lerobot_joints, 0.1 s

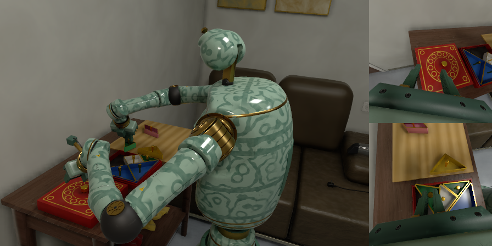R joints 85 23 -86 81 118 -145 22, 546 -216 886, 0 -51 -86, -100 -1 1, 13. L joints 55 62 -54 123 69 -67 -132, 531 222 938, 61 -33 -72, -49 -87 -1, 50. Torso joints 287. Base. Camera -53 1014 1529, 24 -89 -37, -96 -29 6
{"right_j1.pos": 84.9, "right_j2.pos": 23.1, "right_j3.pos": -86.2, "right_j4.pos": 80.6, "right_j5.pos": 118.4, "right_j6.pos": -145.4, "right_j7.pos": 22.3, "right_grip.pos": 12, "left_j1.pos": 55.4, "left_j2.pos": 62.1, "left_j3.pos": -53.8, "left_j4.pos": 123.2, "left_j5.pos": 69.4, "left_j6.pos": -67.1, "left_j7.pos": -132.2, "left_grip.pos": 45, "t1.pos": 287.3, "forward.pos": 0.0, "left.pos": 0.0, "turn_left.pos": 0.0}

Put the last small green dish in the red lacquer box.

{"right_j1.pos": 88.5, "right_j2.pos": 13.0, "right_j3.pos": -91.5, "right_j4.pos": 64.7, "right_j5.pos": 127.0, "right_j6.pos": -142.4, "right_j7.pos": 33.1, "right_grip.pos": 0, "left_j1.pos": 55.3, "left_j2.pos": 62.0, "left_j3.pos": -53.9, "left_j4.pos": 123.0, "left_j5.pos": 69.3, "left_j6.pos": -66.9, "left_j7.pos": -132.4, "left_grip.pos": 45, "t1.pos": 288.0, "forward.pos": 0.0, "left.pos": 0.0, "turn_left.pos": 0.0}
